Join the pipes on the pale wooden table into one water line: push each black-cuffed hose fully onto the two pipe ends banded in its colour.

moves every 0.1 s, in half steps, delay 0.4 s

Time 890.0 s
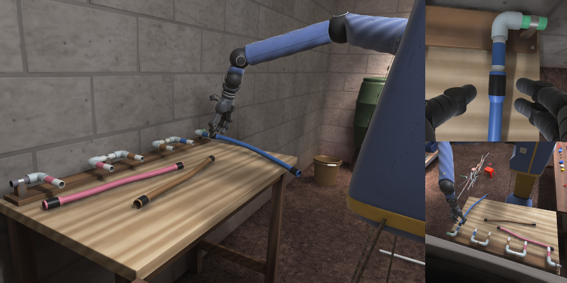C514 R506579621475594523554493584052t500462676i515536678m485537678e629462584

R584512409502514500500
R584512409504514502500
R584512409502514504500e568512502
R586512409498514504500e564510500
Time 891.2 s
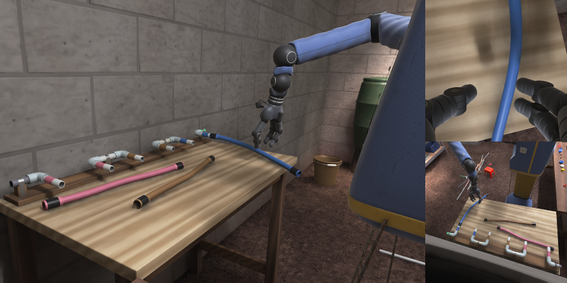C514 R557581570486597519575498566052t500462676i515536678m485537678e665460584

R553516443482510480500e498514504
R538518459489506487500e498514504
R522520474495504493500e498514502
R511512485496502496500
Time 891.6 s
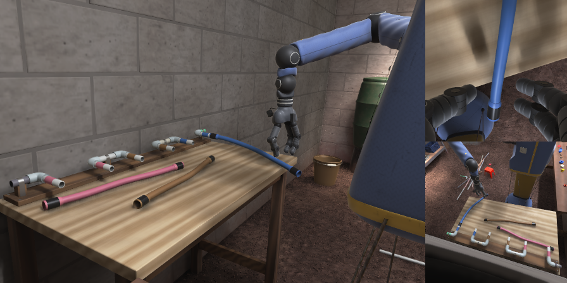C514 R574584553507600498581496558052t500462676i515536678m485537678e664460584

hold
hold
R500498498
hold
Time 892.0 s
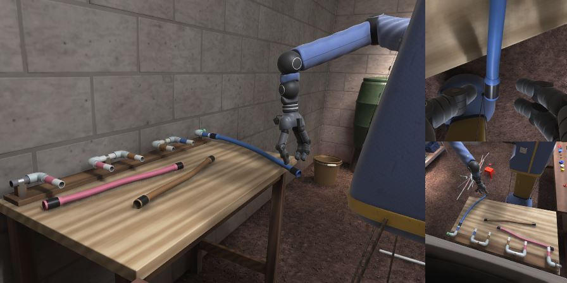C514 R581588545514599491583493555052t500462676i515536678m485537678e664462585

hold
R499510492t500505500i500495500m500495500
R499524488498500498500
R501536486496500498500t500505500m500495500
R501538490496502498500t500505500i500495500m500495500
R505532492t500505500m500495500
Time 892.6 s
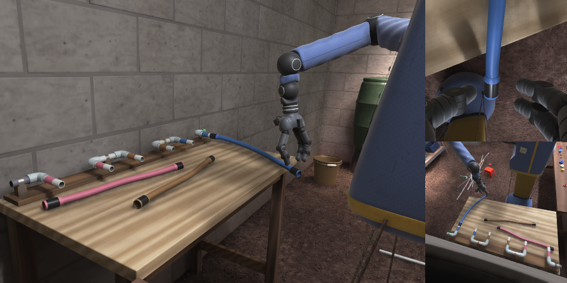C514 R581588545515598491583493555052t500462676i515536678m485537678e663463585

R505522494t500505500i500496500m500495500
R503510494t500505500i500496500m500495500
Rt500504500i500496500m500496500
Rt500504500i500496500m500495500
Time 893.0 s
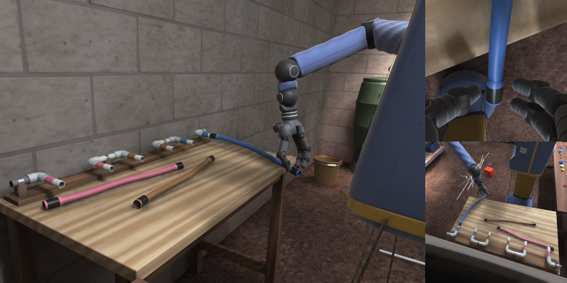C514 R581595543516598489583493555042t500467676i515531678m485532678e660467586

Rt500504500i500496500m500496500
Rt500504500i500496500m500496500
Rt500499500i500496500m500501500
Ri500495500m500501500
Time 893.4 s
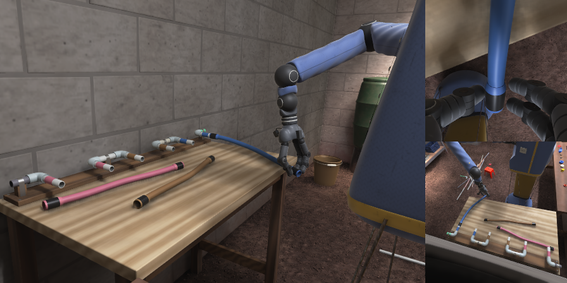C514 R582599543516598488583493555029t500474676i515526678m485525678e660469586

Rt500510497i500494498m500493498
Rt500521492i500488495m500485495
Rt500528488i500483492m500479492
Rt500525489i500482493
